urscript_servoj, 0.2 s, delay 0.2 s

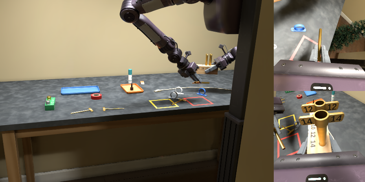R joints 29 59 -72 100 -18 12 -142, 433 -92 141, 29 80 -53, 94 -34 0, 50. L joints 65 49 -120 110 -16 4 -107, 294 30 117, -9 -70 -71, -86 -30 41, 9. Torso joints 945. Base. Camera -1085 796 543, 91 -27 -31, -27 -96 2
servoj([0.5111, 1.0252, -1.2554, 1.7406, -0.3084, 0.2145, -2.4783]) # right
rq_move(139) # right
servoj([1.1344, 0.8621, -2.0907, 1.9261, -0.2848, 0.0614, -1.8674]) # left
rq_move(234) # left
set_torso([0.945])
set_base([0.000, 0.000, 0.0000])

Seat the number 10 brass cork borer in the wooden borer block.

servoj([0.5100, 1.0265, -1.2546, 1.7415, -0.3056, 0.2176, -2.4785]) # right
rq_move(163) # right
servoj([1.2534, 0.9358, -1.9090, 2.0552, -0.5660, 0.0569, -0.9747]) # left
rq_move(255) # left
set_base([0.000, 0.000, 0.0001])
